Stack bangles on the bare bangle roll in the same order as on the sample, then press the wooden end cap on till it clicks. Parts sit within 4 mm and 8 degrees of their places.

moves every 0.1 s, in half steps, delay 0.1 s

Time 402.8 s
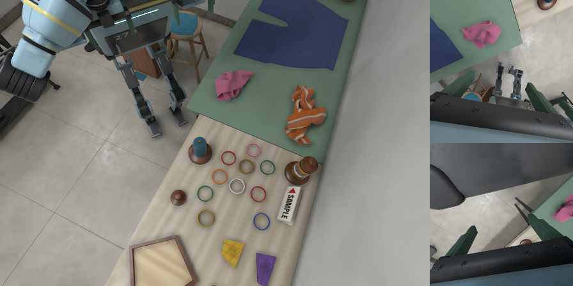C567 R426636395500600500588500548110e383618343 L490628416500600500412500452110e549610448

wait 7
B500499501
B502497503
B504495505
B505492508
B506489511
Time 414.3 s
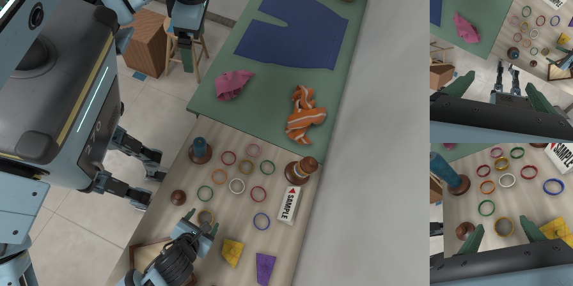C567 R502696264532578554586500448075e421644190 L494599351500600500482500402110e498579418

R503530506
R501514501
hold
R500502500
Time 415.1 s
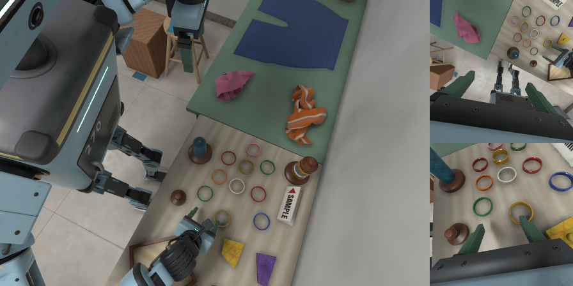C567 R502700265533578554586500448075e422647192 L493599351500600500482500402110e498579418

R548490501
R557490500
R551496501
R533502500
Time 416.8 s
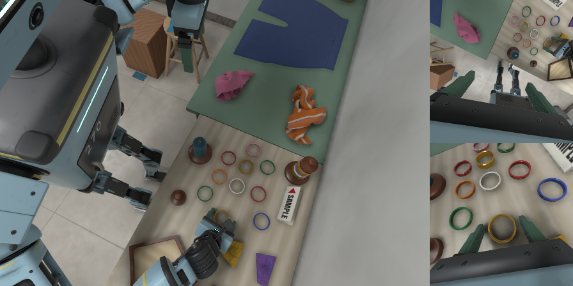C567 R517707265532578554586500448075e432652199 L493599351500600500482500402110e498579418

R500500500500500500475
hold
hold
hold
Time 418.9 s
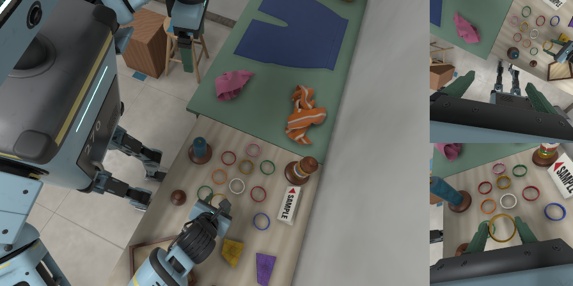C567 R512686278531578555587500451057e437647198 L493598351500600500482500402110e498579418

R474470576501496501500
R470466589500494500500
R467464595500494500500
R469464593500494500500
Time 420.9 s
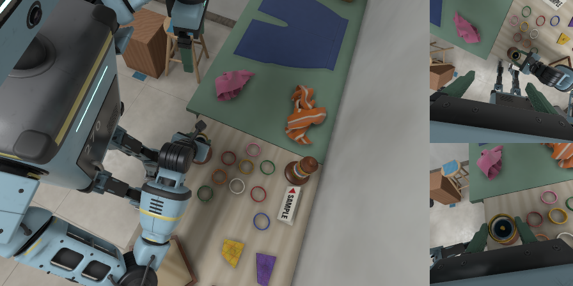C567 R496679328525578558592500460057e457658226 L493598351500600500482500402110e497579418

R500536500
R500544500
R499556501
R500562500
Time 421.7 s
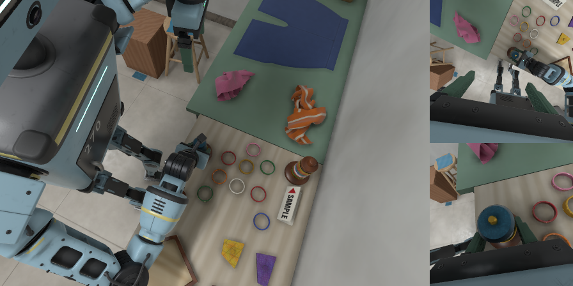C567 R496701328526578558591500460065e449666227 L493598351500600500482500402110e498579418

hold
hold
hold
hold
R487486472
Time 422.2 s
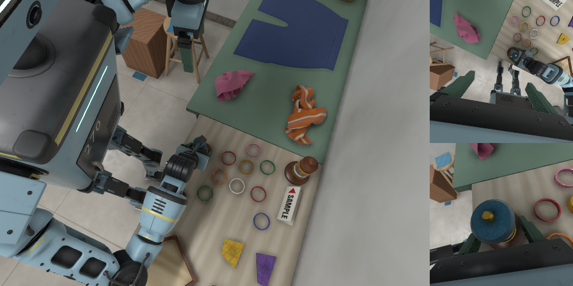C567 R496702328525578558592500460075e448666227 L493598351500600500482500402110e497579418

R475472442
R470464421501500501500
R479462416501502501500e468458422
R526470439500508500500
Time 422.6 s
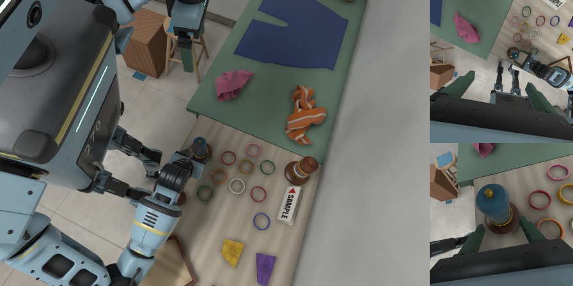C567 R491696315525577558591500460075e442660212 L493598351500600500482500402110e497579418

R578482471499514501500
R607494495499518501500
R616498506500520500500
R614500509500518500500
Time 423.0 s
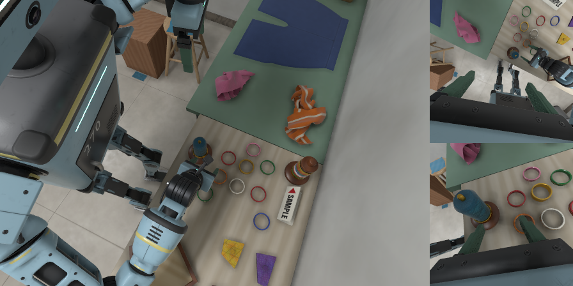C567 R508692309531578555586501450075e449657216 L494599351500600500482500402110e498579418

R614500509500518500500
R616500509499518499500
R615500510499518499500
R615502510499520499500
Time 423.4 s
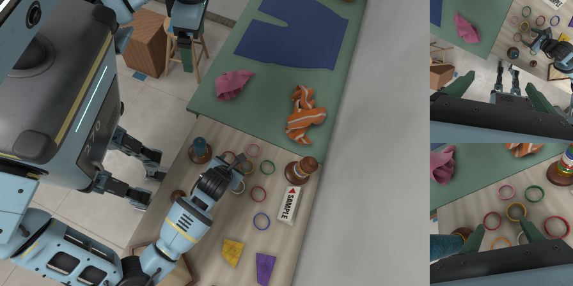C567 R533692311538578550579501439075e461655229 L493598351500600500482500402110e497579418

R614506509500518497500
R604518508500516497500
R588532507500512500500
R560536506499508499500
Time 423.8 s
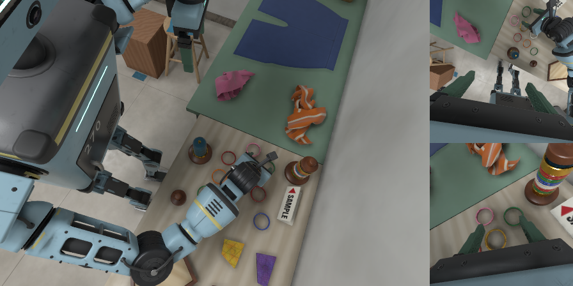C567 R556695313544578545571501430075e470651244 L493598351500600500482500402110e497579418

R536528503
R518520501
R508512500
hold
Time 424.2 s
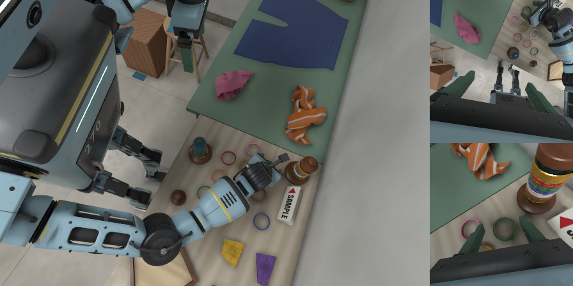C567 R563701313545578544569500428075e472650250 L493598351500600500482500402110e497579418

hold
hold
R499514499
R498526496
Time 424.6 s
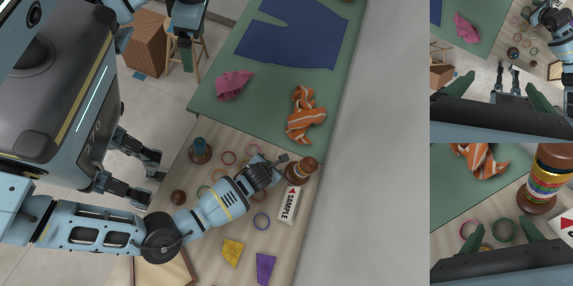C567 R563701313545578544569500428075e472651250 L493598351500600500482500402110e497579418

R497530497
R500524500
R500514500
hold
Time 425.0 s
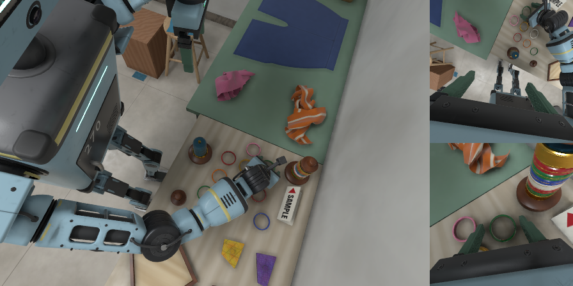C567 R563707313545578544569500428075e471652252 L493598351500600500482500402110e498579418

R500500500
R500500500501500501475
hold
R500500500500500500500
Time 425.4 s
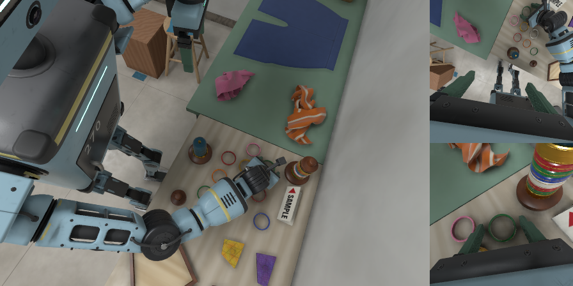C567 R563707312545578544569501428065e471652252 L493598351500600500482500402110e497579418

hold
hold
hold
R500472500500500500490
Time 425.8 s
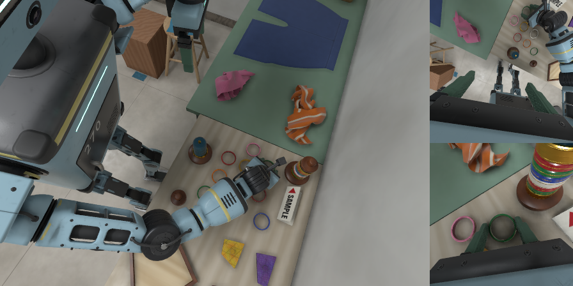C567 R563707313545578544569501428057e471652252 L493598351500600500482500402110e497579418

R496444502500498500500
R478424504499490499500
R457424509500482500500
R450438511500478500500
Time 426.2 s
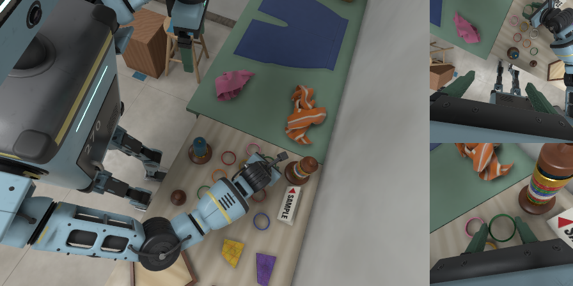C567 R558693314543578546574500433057e471650244 L493598351500600500482500402110e497579418

R452460511500478500500
R469482507500486503500
hold
hold
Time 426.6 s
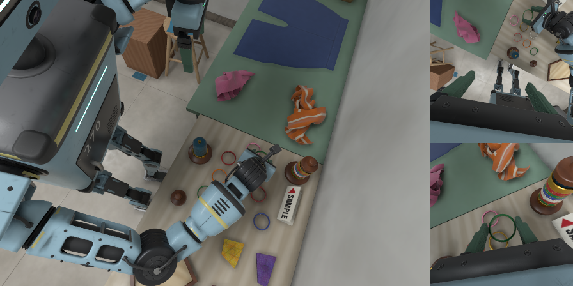C567 R551687315537578551580500441057e470649239 L493598351500600500482500402110e497579418

hold
R471488506500490497500
R437476513500478497500
R413470518500468500500
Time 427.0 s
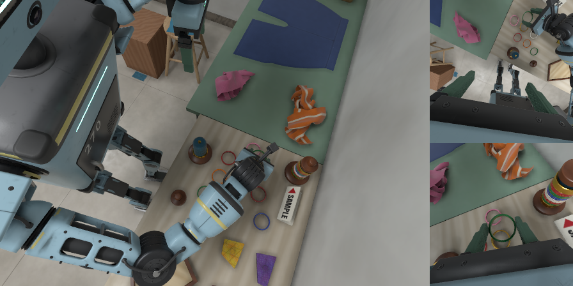C567 R545685316534578553585499447057e469649236 L494598351500600500482500402110e498579418

R401466523500464503500
R394464525501462501500
R392466523500460500500
R391468522499462501500
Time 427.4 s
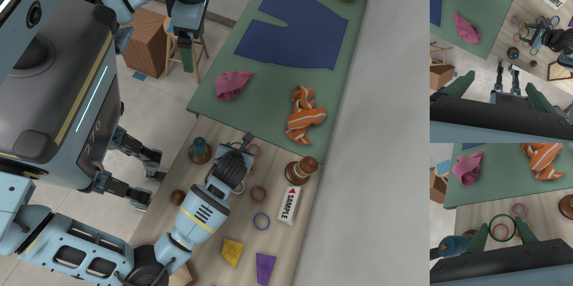C567 R523677321518578560596499472057e466649229 L493598351500600500482500402110e497579418

R389472523500464503500
R393486522501470501500
R406498520501476501500
R433502514501484501500
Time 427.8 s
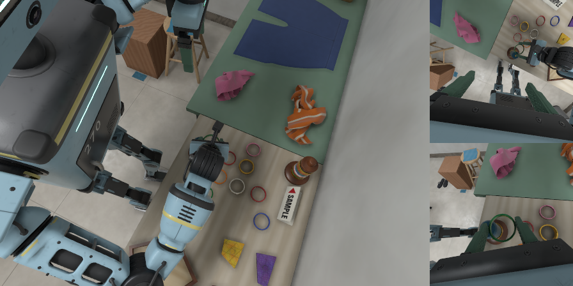C567 R501674326504577563600499494057e463650226 L493598351500600500482500402110e497579418

R462502509500492500500
R483502504
R492500503499498501500
hold
